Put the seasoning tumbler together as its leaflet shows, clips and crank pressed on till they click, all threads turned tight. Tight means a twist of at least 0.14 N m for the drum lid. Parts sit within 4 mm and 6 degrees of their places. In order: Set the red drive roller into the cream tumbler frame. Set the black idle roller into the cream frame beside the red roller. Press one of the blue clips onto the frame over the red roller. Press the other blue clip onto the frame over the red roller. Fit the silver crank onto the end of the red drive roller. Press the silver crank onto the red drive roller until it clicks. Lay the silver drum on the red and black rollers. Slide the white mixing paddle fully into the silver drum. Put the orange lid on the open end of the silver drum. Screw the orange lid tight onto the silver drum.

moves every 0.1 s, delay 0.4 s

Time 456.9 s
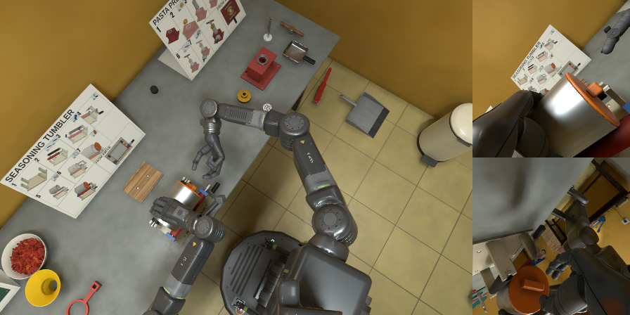C572 R468771326444500417573546450034t515522624i523571625m506571625r490540566l479540559e545736350 L446773292463593501578532446096t514511623i520395623m503397626r487396622l472395601e447746207

L499504498
L500502498
L500501498500500500500
L500500498t501474504i501518504
hold
L500499498
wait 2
Lt500480504i500512503m500509501r500505501l500499500
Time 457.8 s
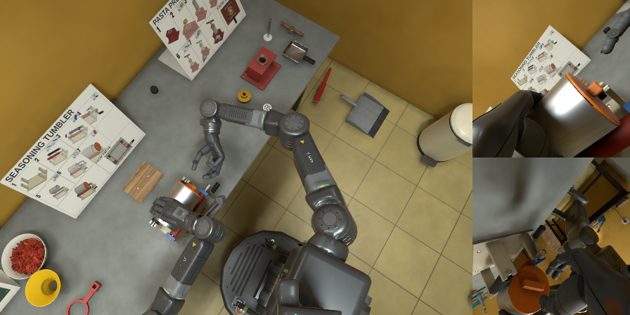C572 R468771326444500417574546450034t515522624i523571625m506571625r490540566l479540559e545736350 L445773292463593501578532446096t515512623i521395624m503397626r487397622l472395601e447745206

Lt500485504i500509503m500507501r500504501
Lt499488503i500506502m500506500r500503501
Lt500490503i500505502m500505500r500502500l500502501
Lt500491502i500505501m500504500r500501500
Lt500492502i500504501
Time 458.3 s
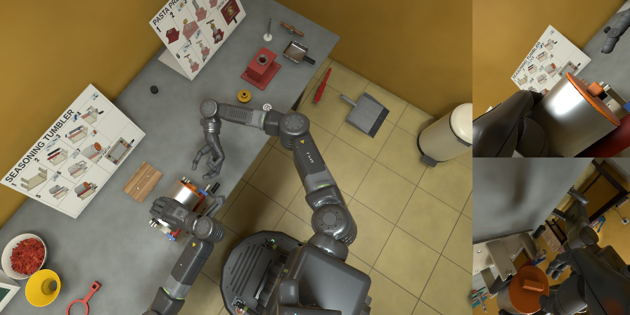C572 R468771326444500417574546450034t515522624i523571625m506571625r490540566l479540559e545736350 L445773292463593501578532446096t515512623i521395624m503397626r487397622l472394601e447745206

Lt500493502l500498499
Li500502501
Lt500495502
Lt500497501i500501501m500502500r500501500l500501500
Lt500499500i500501500m500501500r500501500l500501501
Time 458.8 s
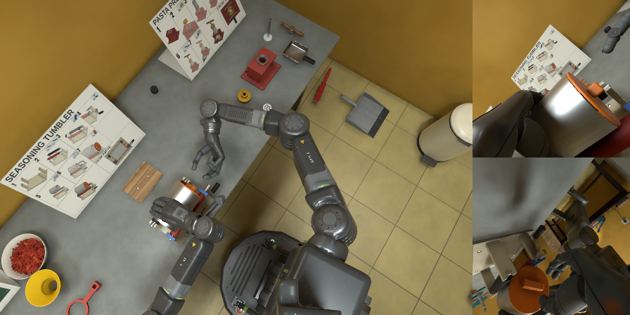C572 R468771326444500417574546450034t515522624i523571625m506571625r490540566l479540559e545736350 L445773292463593501578532446096t515514622i521393623m504396625r487396622l472394601e447746206

Lt500499500i500501500m500499500r500499500l500499500
Lt500501500i500500499m500498500r500498500l500498499
Lt500502500i500498499m500498500r500497499l500498498
Lt500502499i500497498m500497499r500497499l500496497
L500499499t501506496i500491494m500492495r500491495l500493494
Lt501509494i500490494m500492495r500491495
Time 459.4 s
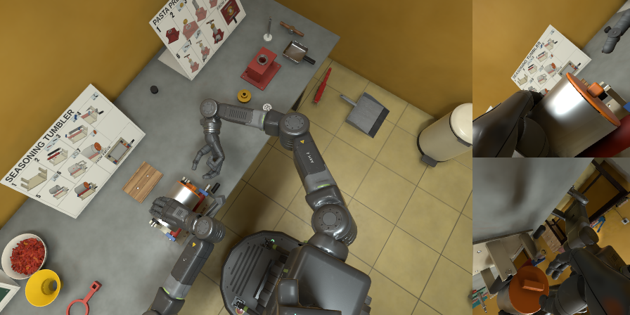C572 R468771326444500417574546450034t515522624i523571625m506571625r490540566l479540559e545736350 L445773292463593501578532446096t515515622i521392623m503395625r487396622l472394601e447746206

Lt500506495i500493496r500494496l500496497
Lt500504496i500498500l499496497
Lt500500499i500502502l499498499
Lt501496502i500504502
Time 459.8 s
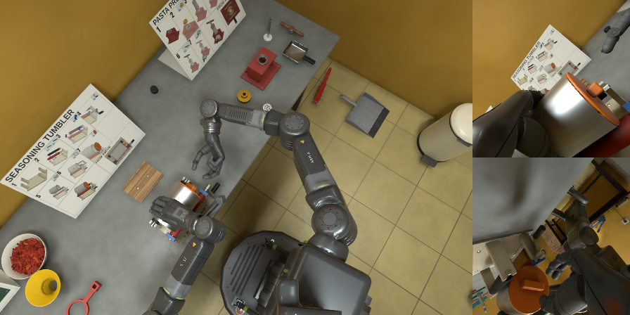C572 R468771326444500417574546450034t515522624i523571625m506571625r490540566l479540559e545736350 L446773291463593501578532446096t515521619i521388620m503391624r487390620l472392599e447746206

Lt500495503i500504502
hold
Lt501498501
hold
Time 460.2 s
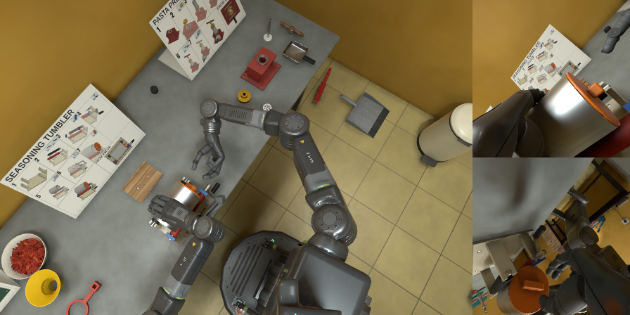C572 R468771326444500417574546450034t515522624i523571625m506571625r490540566l479540559e545736350 L445773292463593501578532446096t515527614i521382617m503385620r487384616l472387596e447746206

hold
Lt499500500
R501499498501500501500
R501498499
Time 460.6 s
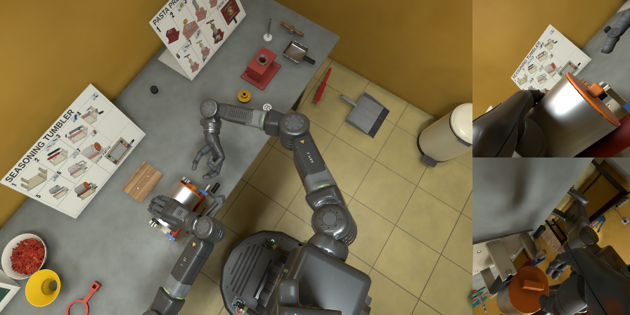C572 R468771326444500417574546450034t515522624i523571625m506571625r490540566l479540559e545736350 L445773292463593501578532446096t515522617i521385619m503385620r487384616l472387596e447746206

R501496500502500503500
R502492502504500506500
R504488504508500511500 L500498499
R506483506512500516500 L501497499
R507479508515500520500e527482509 L501494499
